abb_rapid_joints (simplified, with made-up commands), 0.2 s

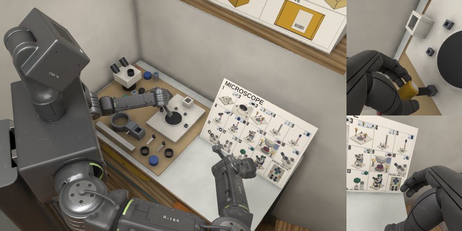R joints 84 39 -115 102 34 -41 102, 550 -92 270, 0 31 -95, 100 -1 0, 55, tips 13 6 104, 20 73 105, 5 73 106, -8 34 55, -18 32 50. L joints 4 20 -4 78 -21 -66 36, 445 430 82, -26 35 -90, -84 -55 3, 28, tips 12 -19 105, 20 -59 106, 5 -60 105, -9 -34 48, -18 -35 44. Torso joints 927. Base. Camera 149 -554 1278, 21 59 -78, 94 -34 0
T_ROB_R: MoveAbsJ [84.3,39.4,-114.7,102.5,34.1,-41.1,101.9], v10, fine, tool0;
T_ROB_R: g_MoveTo 54.5;
T_ROB_R: Set_thumb [12.9,5.7,104.3];
T_ROB_R: Set_index [19.6,72.8,105.2];
T_ROB_R: Set_middle [4.9,72.9,105.6];
T_ROB_R: Set_ring [-8.0,34.3,55.3];
T_ROB_R: Set_little [-17.6,32.4,50.4];
T_ROB_L: MoveAbsJ [3.7,20.3,-4.2,78.3,-20.8,-66.0,36.3], v10, fine, tool0;
T_ROB_L: g_MoveTo 28.0;
T_ROB_L: Set_thumb [12.3,-19.0,104.7];
T_ROB_L: Set_index [19.9,-59.4,105.5];
T_ROB_L: Set_middle [4.6,-59.8,104.8];
T_ROB_L: Set_ring [-8.6,-34.4,48.2];
T_ROB_L: Set_little [-18.3,-34.8,43.6];
Set_torso [927.3];
Set_base [0.0,0.0,0.0];

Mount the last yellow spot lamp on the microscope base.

T_ROB_R: g_MoveTo 54.6;
T_ROB_R: Set_thumb [13.0,5.5,104.2];
T_ROB_R: Set_index [19.5,72.6,105.2];
T_ROB_R: Set_middle [4.9,72.8,105.6];
T_ROB_R: Set_little [-17.9,32.9,49.9];
T_ROB_L: g_MoveTo 32.3;
T_ROB_L: Set_thumb [12.8,-16.3,104.6];
T_ROB_L: Set_index [19.9,-61.8,105.5];
T_ROB_L: Set_middle [4.6,-61.7,104.8];
T_ROB_L: Set_ring [-8.7,-33.8,53.4];
T_ROB_L: Set_little [-18.2,-32.9,48.0];
Set_base [0.0,-0.1,0.0];
